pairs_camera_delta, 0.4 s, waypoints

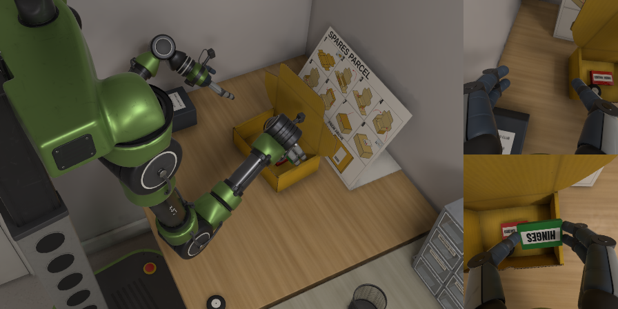R 171 -14 1606, 36 39 85, 54 65 -53, 63, tips 0 -41 145, 12 40 146, -12 40 146. L -38 -218 1720, 56 18 81, 55 65 -52, 100, tips 0 60 145, 12 -58 147, -12 -58 147. Base. Camera 2121, 0 -63 -78

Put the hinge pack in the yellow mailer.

R: position x=-33 y=-15 z=+95 rotation rx=-5.4 ry=-7.8 rz=+4.7 grip=-14 thumb thumb_x=+0 thumb_y=+20 thumb_z=-4 index index_x=+0 index_y=-18 index_z=-3 middle middle_x=+0 middle_y=-17 middle_z=-2 | L: position x=+0 y=+0 z=+0 grip=+1 thumb thumb_x=+0 thumb_y=+0 thumb_z=+0 index index_x=+0 index_y=+0 index_z=+0 middle middle_x=+0 middle_y=+0 middle_z=+0 | base forward=+0 left=+0 turn_left=+0.0
